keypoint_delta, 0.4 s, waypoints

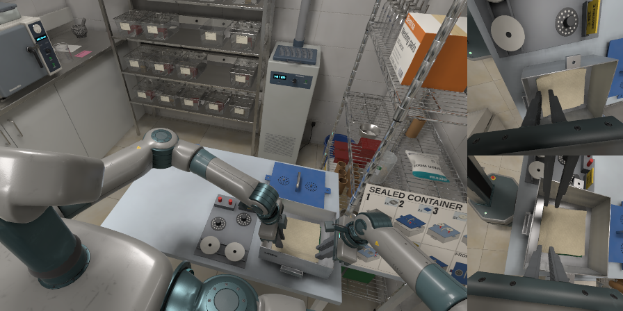R 305 828 431, -24 95 21, 30 -14 94, 18. L 175 829 472, 32 95 4, 30 -14 94, 18. Base. Camera 912, 1 68 74, 100 -2 0

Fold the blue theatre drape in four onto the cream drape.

R500431518494498480495505481 L499431517495505481494498481 B500500500
